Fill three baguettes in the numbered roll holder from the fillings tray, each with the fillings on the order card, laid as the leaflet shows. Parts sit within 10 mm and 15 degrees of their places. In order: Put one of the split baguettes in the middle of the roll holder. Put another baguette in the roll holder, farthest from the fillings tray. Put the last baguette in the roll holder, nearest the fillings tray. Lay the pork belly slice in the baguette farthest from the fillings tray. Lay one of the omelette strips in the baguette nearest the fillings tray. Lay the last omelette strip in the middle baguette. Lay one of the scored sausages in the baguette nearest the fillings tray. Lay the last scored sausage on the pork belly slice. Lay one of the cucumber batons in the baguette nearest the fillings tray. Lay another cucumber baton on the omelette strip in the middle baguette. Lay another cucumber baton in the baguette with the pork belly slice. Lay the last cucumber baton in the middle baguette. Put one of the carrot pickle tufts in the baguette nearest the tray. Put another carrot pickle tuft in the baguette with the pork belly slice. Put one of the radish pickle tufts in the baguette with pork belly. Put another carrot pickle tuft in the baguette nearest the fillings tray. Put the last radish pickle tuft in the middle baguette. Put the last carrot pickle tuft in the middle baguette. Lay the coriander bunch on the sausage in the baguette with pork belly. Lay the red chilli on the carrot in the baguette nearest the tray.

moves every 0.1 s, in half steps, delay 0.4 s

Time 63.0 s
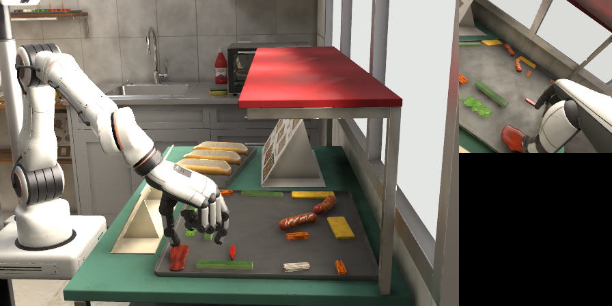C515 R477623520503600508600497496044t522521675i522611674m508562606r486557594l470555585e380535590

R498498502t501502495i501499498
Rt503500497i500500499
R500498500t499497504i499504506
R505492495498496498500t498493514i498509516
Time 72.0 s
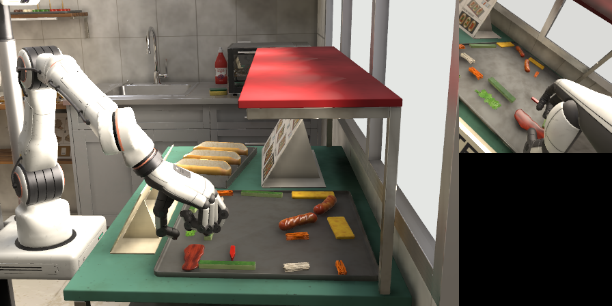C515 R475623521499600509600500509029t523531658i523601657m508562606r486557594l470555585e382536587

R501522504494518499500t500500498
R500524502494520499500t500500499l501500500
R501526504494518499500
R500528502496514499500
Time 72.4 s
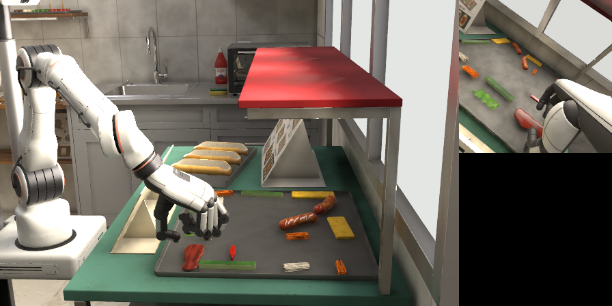C515 R475626521500600507600500502029t523532656i523601656m509562605r486557594l469555584e381535588

R500524502
R498520502498502500500
hold
hold
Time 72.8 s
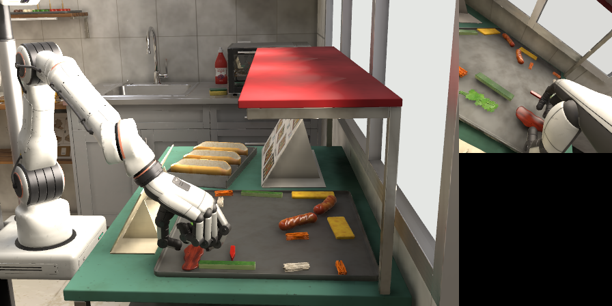C515 R476633521500600504599500487029t523532655i523601656m509562605r486557594l470555584e379534592

R498504500t501506500i500498501
Rt501508500i500495501
hold
Ri500495500
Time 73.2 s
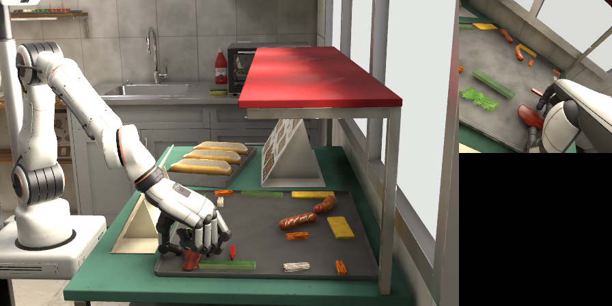C515 R476635521500600503599500486029t523532655i523601656m509562605r486557594l470555584e380534592

Rt500498500i500499500
Rt500500499i500498499m500500498r500500498l500500499
Rt500501499i500497499m500499495r500500496l501500496
Rt500503499r500500496
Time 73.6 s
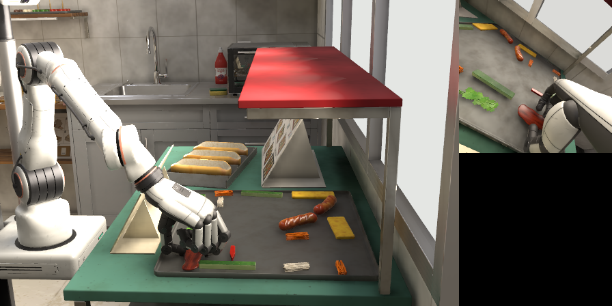C515 R476635521501600503599500486020t524539655i524597656m509562605r486557594l470555584e380534592

Rm500500495r500500496l501501496
Ri500497500m500500495r500500496l501501496
Rr500500496
R498500502m500501496r500501496l500501497
R498492502
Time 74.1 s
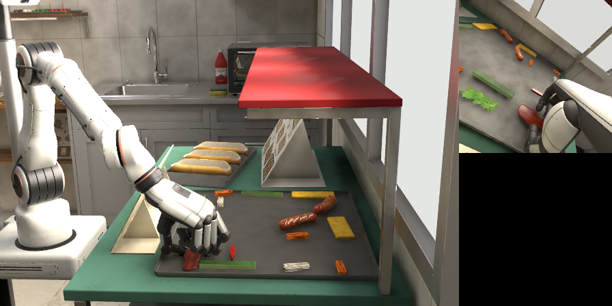C515 R476635521501600503599500486019t524538654i524596655m509561601r486557590l470555581e380534592

R498482502t500503500m500501498r499502498l500501498
R501472506500498502500i500497500m500501499r499502498
R503468514500496502500t500504499m500501498l500501499
R507468533500492502500i501496499m500501497r500501497l500501498
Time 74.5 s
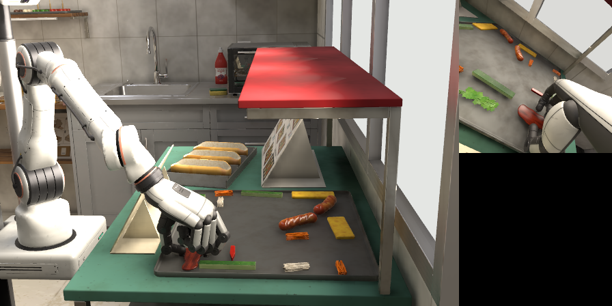C515 R476635521500600503599500486019t524539654i524595655m509561596r486557586l470557577e380534592

R510468553501488504500t501505499m500501497r500501497
R513470575500484502500m500501497r500501497l500501498
R511474594502480502500i500496499r500502498
R509478605502478500500
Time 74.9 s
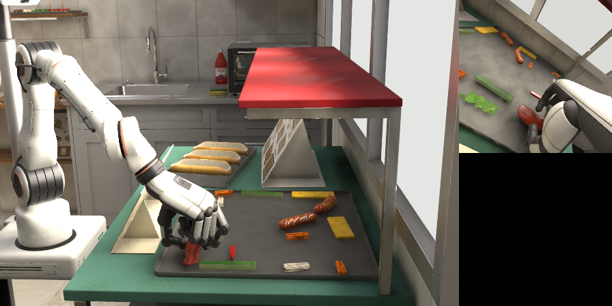C515 R476630522499600503599501487018t524539655i524594656m509563593r486559583l469558575e379533593

R507484607502476500500
R505488607502476500500
R505488607502478500500
R503488608502478502500
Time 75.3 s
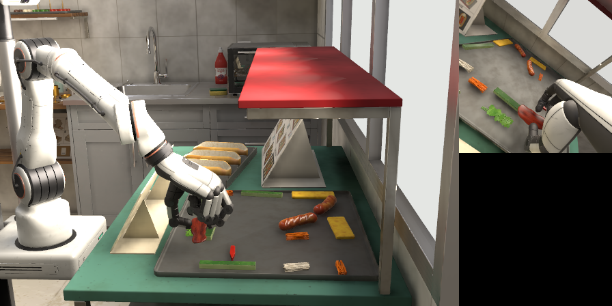C515 R479624538498600503600503499018t524540655i524594656m509564590r486560580l469559573e375531600

R503490608504478501500
R503492608504478499500
R503492608504476499500
R503490606504476499500
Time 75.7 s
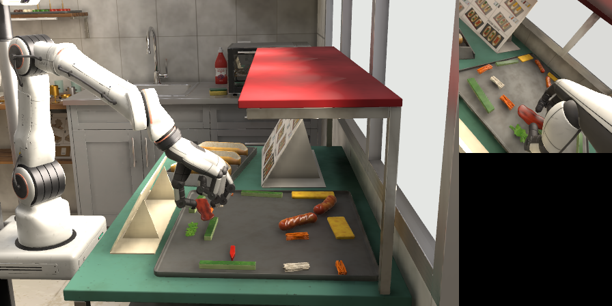C515 R480621564497600502598502518017t524540655i524593656m509564589r486561580l469560573e368530609

R505492605504478499500
R503492608502478500500
R503492608502478500500
R503492606504478499500
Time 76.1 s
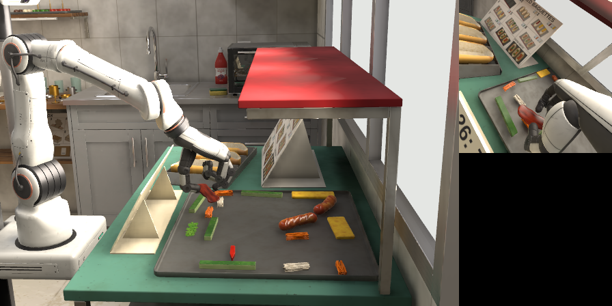C515 R481619588497600502593502535017t524541655i524593656m509564589r486561580l469560573e363529613

R505494605504478499500
R505494607504478499500
R504494610504478499500
R503494606504478499500
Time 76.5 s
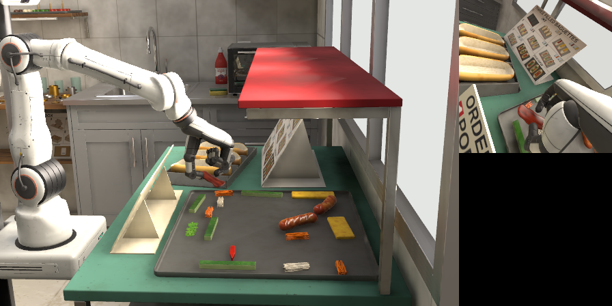C515 R482618612496600501586503551017t524541655i524593656m509564589r486561580l469560572e361529614

R503494606504478499500
R503496608504476499500
R505496607504478499500
R505496607504478499500
